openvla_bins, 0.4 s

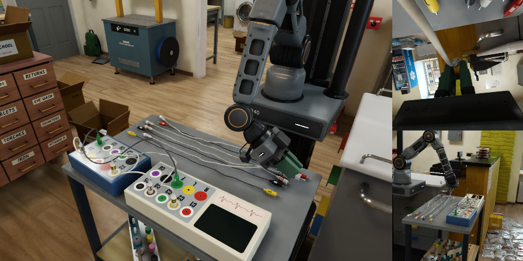R 243 96 664, 71 70 -6, 51 -45 73, 11. Base. Camera 1372, 1 -85 -53

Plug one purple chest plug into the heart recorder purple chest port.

101 82 99 148 76 145 20 128 128 128
